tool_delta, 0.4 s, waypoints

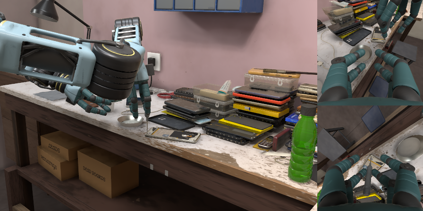R -48 278 935, 14 99 -4, -20 7 98, 44, tips 19 -30 131, 19 30 131, -19 10 129, -19 -14 131. L -156 293 1024, 89 42 -16, -17 0 -98, 20, tips 19 18 131, 19 -18 131, -19 -18 131, -19 18 131. Camera 1070, 0 27 96, 100 -1 0

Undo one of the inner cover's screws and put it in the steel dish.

R495508496500500500501i500500500m500485493r500518492 L500500500500500500499t500500499i500500499m500500499r500501499
